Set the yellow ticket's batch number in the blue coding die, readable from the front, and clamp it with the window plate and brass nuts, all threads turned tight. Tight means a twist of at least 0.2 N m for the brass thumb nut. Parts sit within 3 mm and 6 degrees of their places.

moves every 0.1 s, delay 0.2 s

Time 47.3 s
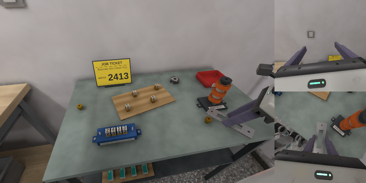C543 R585595315479595525575499566043e634530232 L403498304498507600597478504128e367547200 E480541

R447498496499485500500
R447498497499485500500
R447498497499485500500
R446497497499485501500
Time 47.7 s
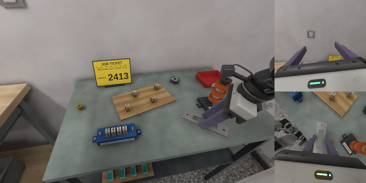C543 R558595313476595517556499583043e635533253 L403498304498507600597478504128e368547200 E480541

R446497497500485501500
R446498497500485501500
R447498497500486502500e464509552
R447497497500486502500
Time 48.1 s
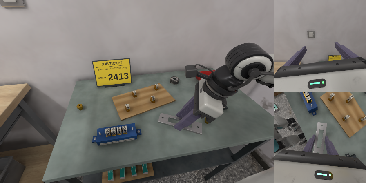C543 R537594312473596511538500593043e626539281 L403498304498507600597478504128e367547200 E480541

R447497497500485502500
R447498497500485502500
R447498497500485503500
R447497497501485503500
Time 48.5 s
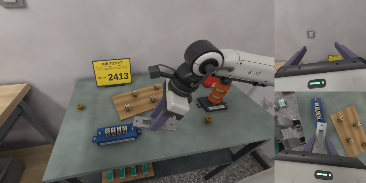C543 R514594311470595504516501599043e608543303 L403498304498507600597478504128e368547200 E480541

R448499497501486503500
R451502497501487503500
R462506498500490503500
R478509499500494502500e484505504
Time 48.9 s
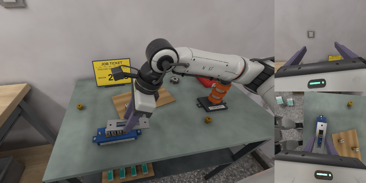C543 R487594310466594496491501600043e586546316 L403498304498507600597478504128e368547200 E480541

R491509500e495502501
R498506500
R500503500
hold
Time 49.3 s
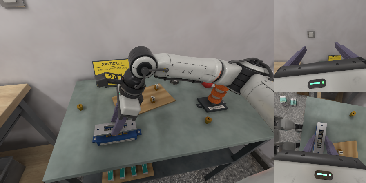C543 R479598309465593494483500598043e576549319 L403499304498507600597478504128e368547199 E480541

hold
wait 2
R500501500
R500504500
R500506500
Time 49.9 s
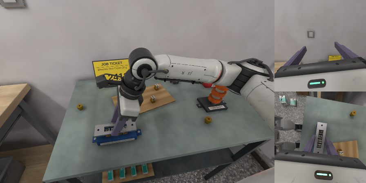C543 R479598309465593494483500599043e576549318 L403498304498507600597478504128e368547199 E480541

R501506500
R501506500
R500506500
R500506500
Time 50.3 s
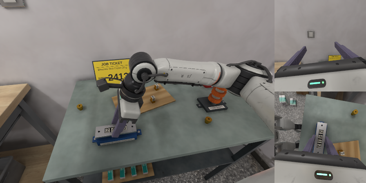C543 R479601309465593494483500599043e576550318 L403498304498507600597478504128e368547199 E480541

R500506500500499501500
R500504500
R500502500
hold
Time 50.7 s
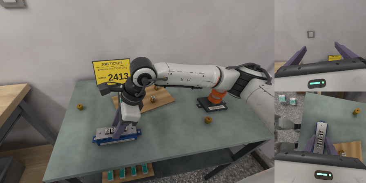C543 R479604309464593493482500598043e577552318 L403498304498507600597478504128e368547199 E480541

hold
hold
R500500500500500500511
hold
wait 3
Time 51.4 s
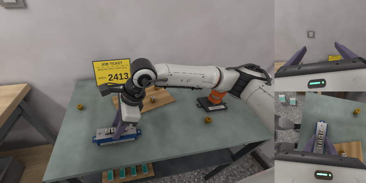C543 R479605309464593493482500598051e577552318 L403498304498507600597478504128e368547199 E480541

hold
R500496500
R500489500
R494483505501504499500
R482482513501511498500
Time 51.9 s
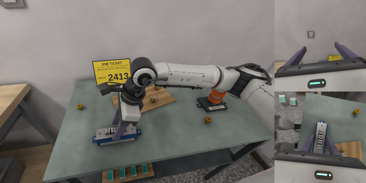C543 R479604309464593493482500598054e577552318 L403499304498507600597478504128e368547199 E480541

R473486519501516498500
R470492522502518498500
R469497523502518499500
R468499523502518500500
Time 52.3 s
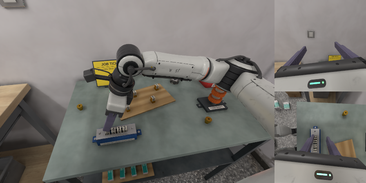C543 R470597315466594501500499600054e568548320 L403499304498507600597478504128e368547199 E480541

R468500524502519501500
R468500524502519501500
R467499524502519502500
R467499524501519503500
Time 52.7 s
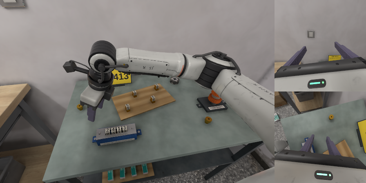C543 R456597326469594512528497596054e553545321 L403498304498507600597478504128e368547199 E480541

R467501524501519504500
R467502524501518504500
R469505523501517504500
R473511521501515504500
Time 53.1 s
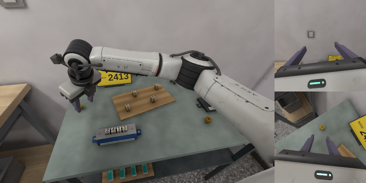C543 R443596335470593521552497585054e537544318 L403498304498507600597478504128e368547199 E480541

R480515515501511503500
R490515507500506502500
R497511502
hold
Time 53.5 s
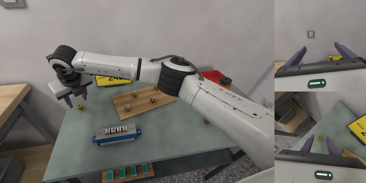C543 R431601344472592528570499571054e524545313 L403499304498507600597478504128e368547199 E480541

hold
hold
R500503500500500500486
R500506501
R500509500
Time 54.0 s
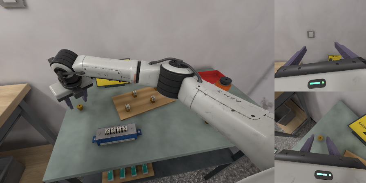C543 R431603344472592529571500571054e524546313 L403498304498507600597478504128e368547199 E480541

R501511500
R501510500
R500507501
hold
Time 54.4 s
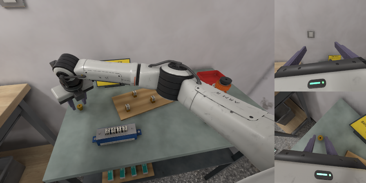C543 R431607344472592528571500571040e524548313 L403498304498507600597478504128e368547199 E480541

hold
hold
R500500500500500500460
hold
hold
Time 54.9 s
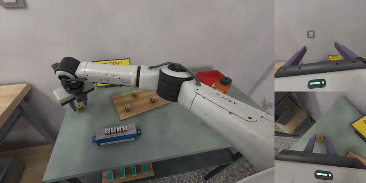C543 R431609344472592528571500571040e524549313 L403498304498507600597478504128e368547199 E480541

hold
hold
hold
R500496500
R500489499
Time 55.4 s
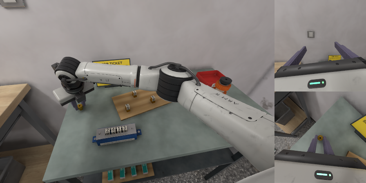C543 R431609344472592529571500571024e524549313 L403498304498507600597478504128e368547199 E480541

R503477496
R509465491500499500500
R517466481500497500500
R527476471499496500500
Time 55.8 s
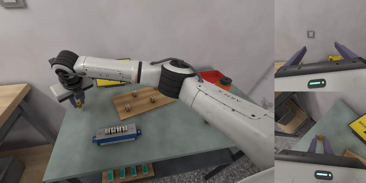C543 R432602343471591529571500571024e525547313 L403498304498507600597478504128e368547199 E480541

R533486464499495500500
R535492461499494499500
R535495460499495499500
R535496460499495499500
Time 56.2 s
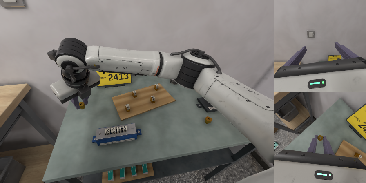C543 R444592330469591527566500575024e537543318 L403498304498507600597478503128e368548199 E480541

R535499461500495499500
R533503464500495500500
R525509472499496500500
R513514484499498499500
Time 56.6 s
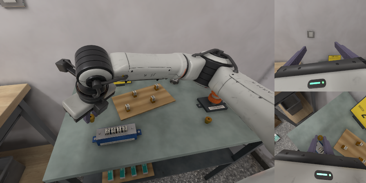C543 R459590313467591525560500580024e549543321 L403498304498507600597478503128e368548199 E480541

R505514494
R501509498
R500505499
hold
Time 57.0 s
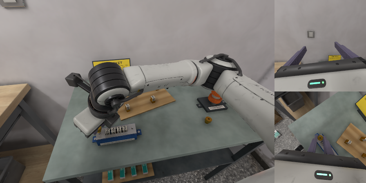C543 R465595307467591524558500582024e555546321 L403499304498507600597478504128e368547199 E480541

hold
hold
R500501500
R501503500
R501504501
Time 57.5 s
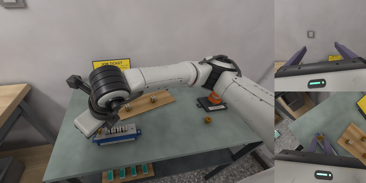C543 R465596307467591523558500582024e554547321 L403498304498507600597478504128e368547199 E480541

R500504501
R500503500
R500502500
R500501500
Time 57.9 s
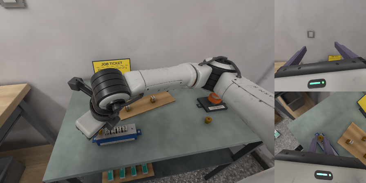C543 R465598307467591523557500582024e555548321 L403498304498507600597478504128e368547199 E480541

hold
hold
R500501500500500500516
hold
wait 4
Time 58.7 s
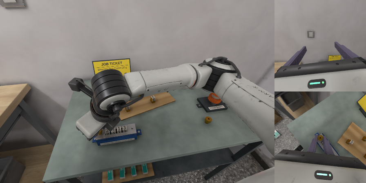C543 R465598307466591524558500582024e555548321 L403498304498507600597478504128e368548199 E480541

R500500500501498499500
R500500500501494497500
R500500500503487495500
R500500500505479492500
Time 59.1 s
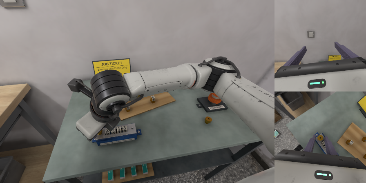C543 R465599307467592523555499583040e555548321 L403498304498507600597478504128e368547199 E480541

R500500500506474490500
R500500500506471489500
R500500500505469489500
R500500500505468489500
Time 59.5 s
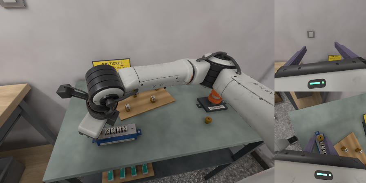C543 R465599307471594520530488595040e553545321 L403498304498507600597478504128e368547199 E480541

R500500500504468490500
R500501500504468490500
R500501500504468491500
R500501500503468491500
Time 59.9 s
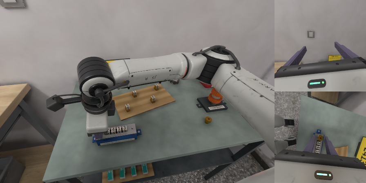C543 R465599307478596515480481596040e550541321 L403498304498507600597478504128e368547199 E480541

R500500500502468491500
R500500500501467492500
R500501500501467492500
R500501500500467493500
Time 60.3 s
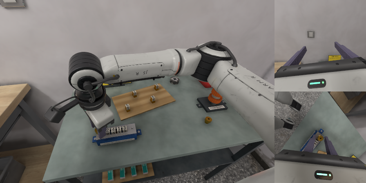C543 R465599307486598510434483574040e546538320 L403498304498507600597478504128e368547199 E480541

R500501500499467493500
R500501500499467494500
R500501500499470495500
R500501500499474495500
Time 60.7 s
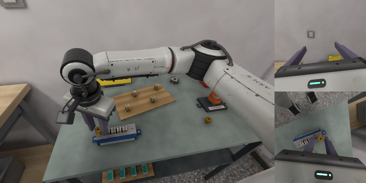C543 R465599307494600504404493526040e542537320 L403498304498507600597478504128e368547199 E480541

R500500500499479496500
R500500500499486498500
R500500500499493499500
hold
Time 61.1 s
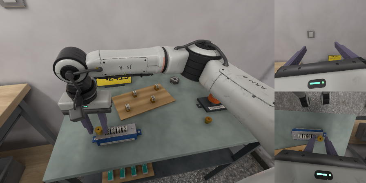C543 R465600307499600501400499492040e539537319 L403498304498507600597478504128e368547199 E480541

hold
R500500500500500500460
hold
hold
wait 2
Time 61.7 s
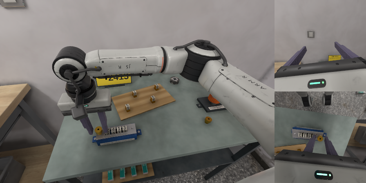C543 R465600307500600500401500486040e538537319 L403498304498507600597478504128e368547199 E480541

hold
R500500500500504500500
R500500500500522500500
R500500500500541500500
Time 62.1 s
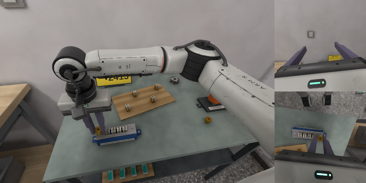C543 R465600307500600500401500486024e538537319 L403498304498507600597478504128e368547199 E480541

R500500500500551500500
R501500500500553500500
R501500500500552500500
R501500500500552500500
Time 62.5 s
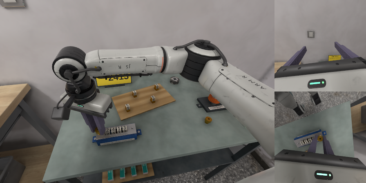C543 R465600307500600500404500529023e538537319 L403498304498507600597478504128e368547199 E480541

R501500500500553500500
R501500500500553500500
R501500500500552500500
R501500500500552500500
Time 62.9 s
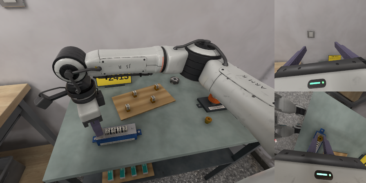C543 R465600307500600500463500593023e538536319 L403498304498507600597478504128e368547199 E480541

R501500500500553500500
R501500500500553500500
R501500499500552500500e501495500
R501500499500552500500
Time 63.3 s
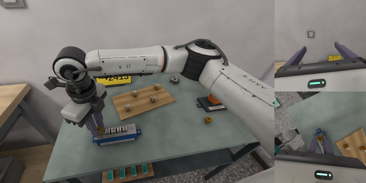C543 R465600307500600500532500595023e539536319 L403498304498507600597478504128e368547199 E480541

R501500499500553500500
R501500499499553500500
R501500499499552500500
R501500499500552500500
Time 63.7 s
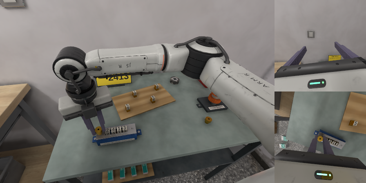C543 R465600307500600500591500543023e539535319 L403498304498507600597478504128e368547199 E480541

R500500499500552500500
R500500499499553500500
R500500499499553501500
R500500499500549501500
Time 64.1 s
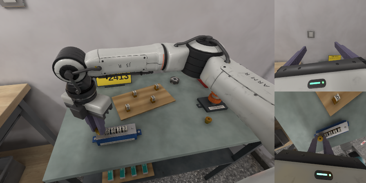C543 R465600307500600500590500455023e539534319 L403498304498507600597478504128e368547199 E480541

R500500499500530500500
R500500499500510500500
hold
hold
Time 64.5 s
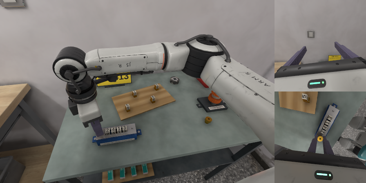C543 R465600307500600500545500411023e539534319 L403498304498507600597478504128e368547199 E480541

R500500499500500500510
hold
hold
hold
R500500501500488500500
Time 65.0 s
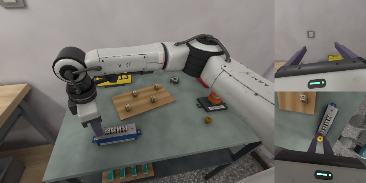C543 R465600307500600500542500409033e539534319 L403498304498507600597478504128e368547199 E480541

R500500501500467500500
R500500500500453500500
R500500500500449500500
R500500501500449500500
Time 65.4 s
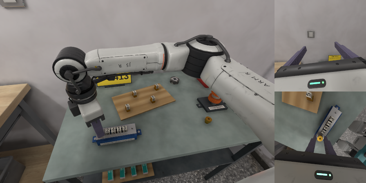C543 R465600307500600500562500421033e539534319 L403498304498507600597478504128e368547199 E480541

R500500501500449500500
R500500500500449500500
R500500500501449500500
R500500500501449500500
